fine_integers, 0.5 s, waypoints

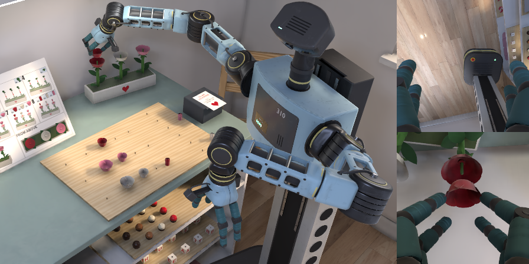R 366 -802 1027, 17 -54 -82, 96 26 2, 40, tips 18 -28 131, 19 29 131, -19 24 130, -19 -24 130. L 447 233 1110, 0 0 -100, 0 -100 0, 112, tips 19 66 131, 19 -66 131, -19 -66 131, -19 66 131. Base. Camera 960 917 2012, -43 -67 -61, -87 49 8
36604,-80168,102746,15874,20688,-4729,4045,1824,-2782,13107,1857,2883,13103,-1857,2406,13028,-1857,-2366,13050,44724,23280,111017,-31409,-3,40,11170,1857,6611,13104,1857,-6607,13105,-1857,-6607,13105,-1857,6614,13101,0,0,0

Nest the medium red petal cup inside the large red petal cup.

36621,-80198,101028,15842,20616,-4720,2575,1823,-2577,13067,1857,2486,13041,-1857,2411,13022,-1857,-2369,13044,44722,23281,111016,-31420,-2,27,11170,1857,6611,13104,1857,-6607,13105,-1857,-6607,13105,-1857,6614,13101,-15,-8,-1
